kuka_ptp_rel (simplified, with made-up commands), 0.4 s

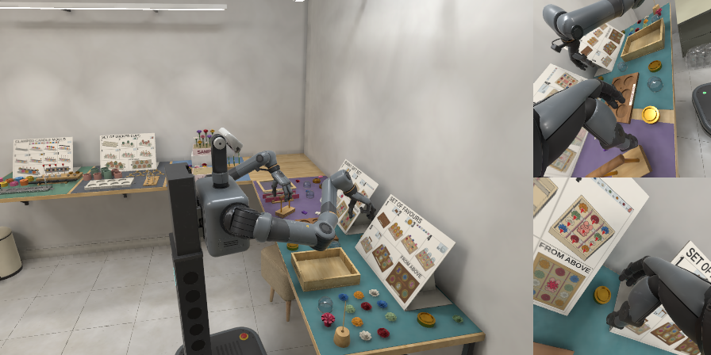R joints 67 25 -49 81 31 -96 70, 698 -46 138, 0 -2 -100, 95 -31 0, 68, tips 17 5 123, 27 89 125, 6 89 125, -13 40 67. L joints 1 65 20 135 99 -88 -20, 421 268 152, 0 0 -100, -46 89 0, 68, tips 17 -4 124, 27 -89 124, 6 -89 124, -13 -40 67. Torso joints 569. Base. Camera -200 -1238 871, 32 88 -35, 94 -34 -1

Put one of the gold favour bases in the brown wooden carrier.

R: GRIP(68.3)
L: PTP_REL {A1 2.67, A2 -1.89, A3 -11.56, A4 -1.21, A5 -0.34, A6 1.05, A7 -13.14}
L: GRIP(68.3)
